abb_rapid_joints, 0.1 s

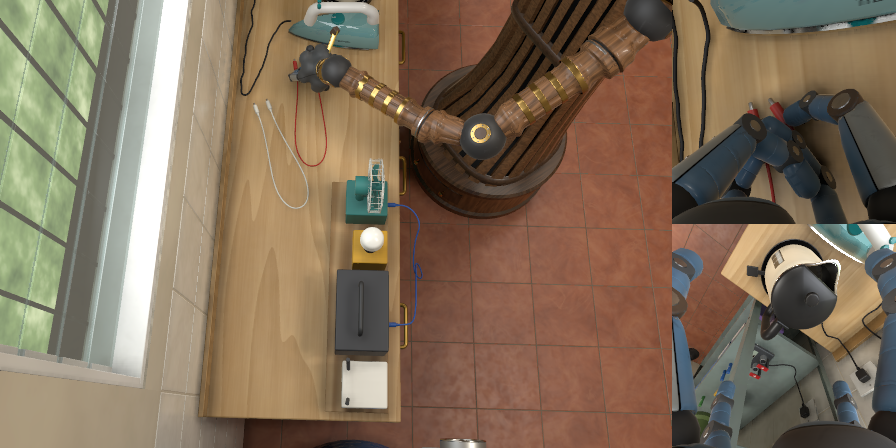R joints -18 104 73 139 -109 -93 -81, 333 -511 345, 5 0 -100, 75 -66 4, 195, tips 0 -110 179, 109 0 179, 0 109 179, -109 0 179. L joints 3 64 -89 73 84 -49 58, 639 -332 8, -6 -63 -78, -100 8 0, 5, tips 0 13 168, -25 0 111, 0 -12 160, 17 0 143. Torso joints 331. Base. Camera 1139 536 1560, -18 -25 -95, -83 56 1
T_ROB_R: MoveAbsJ [-18.4,104.0,72.6,138.7,-109.4,-92.5,-81.0], vmax, fine, tool0;
T_ROB_R: g_MoveTo 195.4;
T_ROB_R: Set_thumb [0.0,-109.6,178.9];
T_ROB_R: Set_index [109.4,0.0,179.0];
T_ROB_R: Set_middle [0.0,109.4,179.0];
T_ROB_R: Set_ring [-109.4,0.0,179.0];
T_ROB_L: MoveAbsJ [2.8,64.1,-89.0,72.9,84.4,-48.6,58.2], vmax, fine, tool0;
T_ROB_L: g_MoveTo 5.4;
T_ROB_L: Set_thumb [0.0,12.9,167.7];
T_ROB_L: Set_index [-25.4,0.0,111.4];
T_ROB_L: Set_middle [-0.3,-12.1,160.1];
T_ROB_L: Set_ring [16.9,0.1,143.4];
Set_torso [331.0];
Set_base [0.0,0.0,0.0];

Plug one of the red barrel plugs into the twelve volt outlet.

T_ROB_R: MoveAbsJ [-18.4,104.0,72.6,138.6,-109.5,-92.6,-81.0], vmax, fine, tool0;
T_ROB_L: MoveAbsJ [2.6,63.9,-89.1,72.7,84.0,-48.4,58.3], vmax, fine, tool0;
T_ROB_L: g_MoveTo 0.0;
T_ROB_L: Set_thumb [0.0,6.0,164.3];
T_ROB_L: Set_index [-25.5,-0.1,113.1];
T_ROB_L: Set_middle [0.2,-1.4,150.9];
T_ROB_L: Set_ring [23.9,0.1,133.5];
Set_base [0.1,-0.1,0.0];
